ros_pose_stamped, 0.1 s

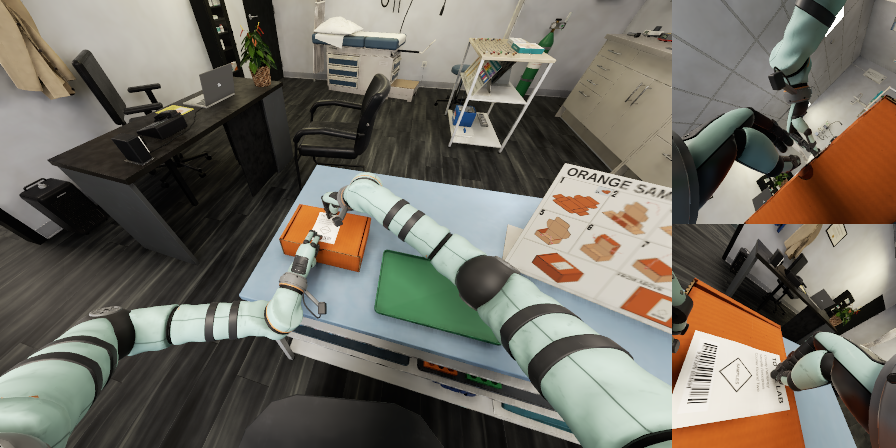R 627 69 88, 11 10 -99, 71 69 14, 0, tips 11 41 102, 17 38 104, 3 40 104. L 508 90 105, 88 -18 -45, -44 9 -89, 14, tips 12 -26 104, 17 -52 105, 4 -53 105. Base. Head 4 40. Camera 147 8 577, 67 6 -74, 8 -100 -1
right_pose: {position: {x: 0.6273, y: 0.0685, z: 0.0881}, orientation: {x: 0.389, y: 0.918, z: 0.065, w: 0.030}}
right_gripper: {position: 0.0000}
right_thumb: {thumb_x: 0.0105, thumb_y: 0.0406, thumb_z: 0.1024}
right_index: {index_x: 0.0171, index_y: 0.0377, index_z: 0.1038}
right_middle: {middle_x: 0.0031, middle_y: 0.0403, middle_z: 0.1039}
left_pose: {position: {x: 0.5082, y: 0.0896, z: 0.1053}, orientation: {x: -0.539, y: 0.659, z: -0.406, w: 0.332}}
left_gripper: {position: 0.0140}
left_thumb: {thumb_x: 0.0124, thumb_y: -0.0259, thumb_z: 0.1042}
left_index: {index_x: 0.0173, index_y: -0.0524, index_z: 0.1050}
left_middle: {middle_x: 0.0036, middle_y: -0.0526, middle_z: 0.1052}
base: {forward: 0.0000, left: 0.0000, turn_left: 0.000}
head: {pan: 0.078, tilt: 0.691}

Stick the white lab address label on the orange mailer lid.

right_pose: {position: {x: 0.6268, y: 0.0679, z: 0.0970}, orientation: {x: 0.390, y: 0.918, z: 0.064, w: 0.028}}
right_gripper: {position: 0.0004}
right_thumb: {thumb_x: 0.0139, thumb_y: 0.0505, thumb_z: 0.0985}
right_index: {index_x: 0.0166, index_y: 0.0313, index_z: 0.1006}
right_middle: {middle_x: 0.0036, middle_y: 0.0364, middle_z: 0.1024}
left_pose: {position: {x: 0.5098, y: 0.1043, z: 0.1104}, orientation: {x: -0.539, y: 0.659, z: -0.405, w: 0.332}}
left_thumb: {thumb_x: 0.0122, thumb_y: -0.0254, thumb_z: 0.1042}
left_middle: {middle_x: 0.0036, middle_y: -0.0527, middle_z: 0.1052}
base: {forward: 0.0001, left: 0.0002, turn_left: 0.000}
head: {pan: 0.077, tilt: 0.691}
